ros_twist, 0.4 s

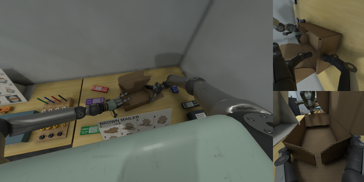R 507 -180 819, -15 96 -23, 99 16 -1, 126, tips 0 -84 139, 23 81 142, 0 81 142, -23 81 142. L 445 26 857, 30 -78 -56, -9 56 -83, 24, tips 0 18 128, 23 -102 130, 0 -24 137, -23 -103 129. Base. Head -12 58. Camera 122 -14 1536, 52 -11 -85, -21 -98 0

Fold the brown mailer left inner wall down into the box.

right_twist: {linear: {x: 0.000, y: 0.000, z: 0.000}, angular: {x: 0.00, y: 0.00, z: 0.00}}
right_gripper: {position: 0.126}
right_thumb: {thumb_x: 0.000, thumb_y: 0.000, thumb_z: 0.000}
right_index: {index_x: 0.000, index_y: 0.000, index_z: 0.000}
right_middle: {middle_x: 0.000, middle_y: 0.000, middle_z: 0.000}
right_ring: {ring_x: 0.000, ring_y: 0.000, ring_z: 0.000}
left_twist: {linear: {x: 0.000, y: 0.002, z: -0.038}, angular: {x: 0.10, y: 0.03, z: 0.00}}
left_gripper: {position: 0.017}
left_thumb: {thumb_x: 0.000, thumb_y: 0.000, thumb_z: 0.000}
left_index: {index_x: 0.000, index_y: 0.000, index_z: 0.000}
left_middle: {middle_x: 0.000, middle_y: 0.015, middle_z: -0.012}
left_ring: {ring_x: 0.000, ring_y: 0.000, ring_z: 0.000}
cmd_vel: {linear: {x: 0.000, y: 0.000}, angular: {z: 0.000}}
head: {pan: 0.00, tilt: 0.00}
